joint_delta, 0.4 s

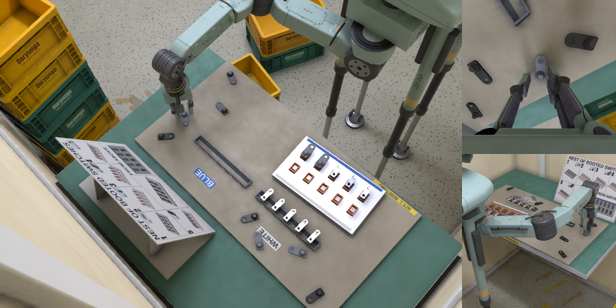R joints 82 104 -90 84 -76 92 -51, 667 -364 45, -1 0 -100, 80 -60 -1, 31. Torso joints 619. Base. Camera 1084 375 1376, -27 -35 -90, -68 73 -8

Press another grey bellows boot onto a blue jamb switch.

R502497498505495493501500 B500500500
